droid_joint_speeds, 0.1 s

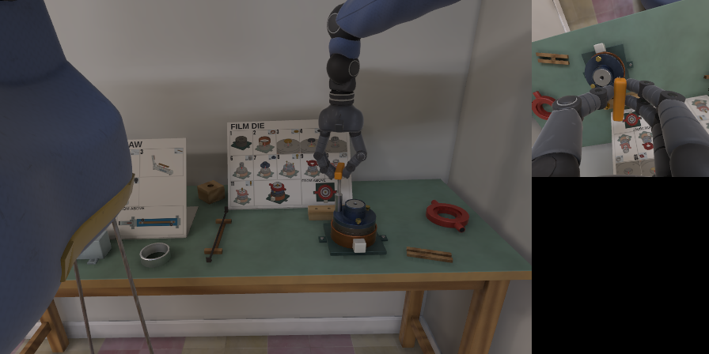R joints 96 66 -113 111 -73 -4 52, 638 -482 1035, -1 -1 -100, 15 99 -1, 14, tips 0 -20 176, 15 16 178, -15 16 177. Torso joints 911. Base. Camera -254 -434 1410, 90 15 -41, 15 -99 -4

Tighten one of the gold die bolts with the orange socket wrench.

[-0.14, 0.00, 0.19, 0.00, -0.05, -0.05, 1.80, 1.00, 0.000, 0.000, 0.000, 0.000, 0.000, 0.000, 0.000, 0.000, 0.000, 0.000, 0.000, 0.000, 0.00]
